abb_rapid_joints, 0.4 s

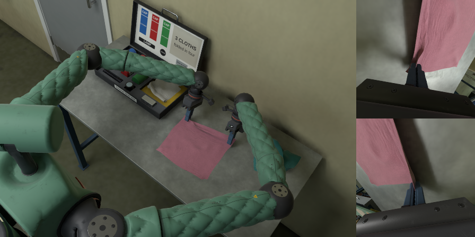R joints 83 38 -95 84 98 -99 -44, 812 -235 32, -39 -9 -92, 92 0 -39, 2. L joints 83 23 -95 82 105 -90 -31, 788 -1 31, -39 -5 -92, -92 0 39, 2. Torso joints 672. Base. Camera -34 -569 1317, 49 37 -79, 64 -77 3
T_ROB_R: MoveAbsJ [83.1,38.0,-95.3,83.9,97.9,-99.2,-44.4], vmax, fine, tool0;
T_ROB_R: g_MoveTo 1.9;
T_ROB_L: MoveAbsJ [82.9,23.0,-95.4,82.2,105.3,-89.7,-31.0], vmax, fine, tool0;
T_ROB_L: g_MoveTo 2.1;
Set_torso [671.7];
Set_base [0.0,0.0,0.0];

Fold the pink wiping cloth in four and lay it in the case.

T_ROB_R: MoveAbsJ [82.6,37.0,-95.2,81.5,98.2,-99.8,-45.8], vmax, fine, tool0;
T_ROB_R: g_MoveTo 3.9;
T_ROB_L: MoveAbsJ [82.4,22.2,-95.3,80.2,105.7,-90.6,-32.1], vmax, fine, tool0;
T_ROB_L: g_MoveTo 3.4;
